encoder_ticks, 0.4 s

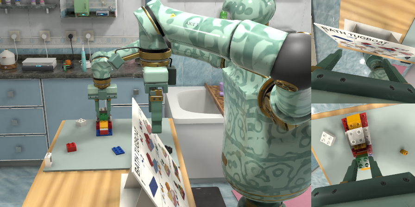R joints 106 42 -108 78 -110 94 -89, 571 -298 81, 1 0 -100, -100 -8 -1, 31. L joints 158 54 -127 108 164 -117 84, 404 296 314, -1 0 -100, 0 -100 0, 110. Torso joints 315. Base. Camera 452 1025 619, -6 -93 -35, -100 7 0
3256,2529,814,2933,802,3115,1036,31,3843,2658,607,3281,3914,715,3008,110,315,0,0,2048

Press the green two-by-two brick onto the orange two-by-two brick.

3250,2527,812,2931,802,3111,1037,20,3842,2655,608,3277,3916,715,3007,110,314,0,0,2048
